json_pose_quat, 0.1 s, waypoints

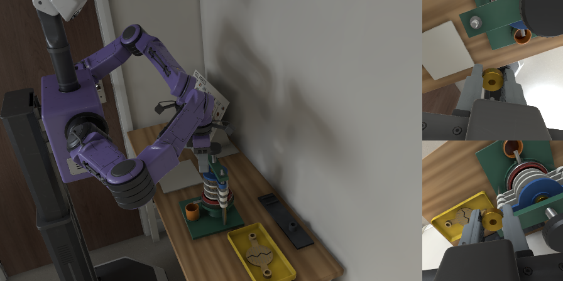R 382 -298 282, -1 0 -100, 32 95 -1, 27. L 385 -147 281, 0 0 -100, -53 -85 0, 27. Base. Camera 94 -1236 974, 27 81 -52, 93 -36 -6
{"right": {"position": [0.382, -0.298, 0.282], "rotation": [0.004, -0.163, -0.987, 0.002], "gripper": 0.027}, "left": {"position": [0.385, -0.147, 0.281], "rotation": [0.001, -0.961, 0.277, 0.001], "gripper": 0.027}, "base": [0.000, 0.000, 0.000]}

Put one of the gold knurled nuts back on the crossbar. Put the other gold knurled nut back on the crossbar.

{"right": {"position": [0.427, -0.303, 0.281], "rotation": [-0.002, 0.292, -0.957, -0.002], "gripper": 0.017}, "left": {"position": [0.435, -0.146, 0.281], "rotation": [0.000, -0.990, -0.143, -0.002], "gripper": 0.018}, "base": [0.000, 0.000, -0.001]}
